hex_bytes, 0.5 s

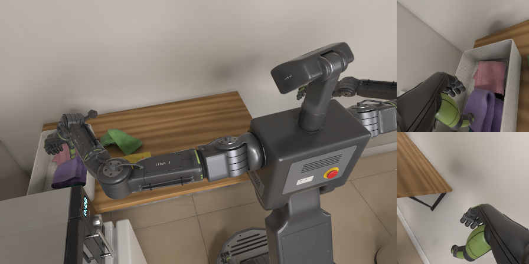R 467 862 1046, -16 97 20, -61 -26 75, 53, tips 15 13 125, 21 80 125, 4 80 125, -12 81 121, -27 83 110. L -540 821 730, -12 98 -12, 86 4 -50, 52, tips 15 -13 124, 21 -80 126, 4 -81 125, -13 -81 122, -28 -83 109. Base. Camera 1863, -2 71 71, 100 3 0

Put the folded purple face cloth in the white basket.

80080080080080080074B8008008008008008008008008008008008008008008008957B086C89B6DDB3A759800800800800800800800800800800800800800800800800800800
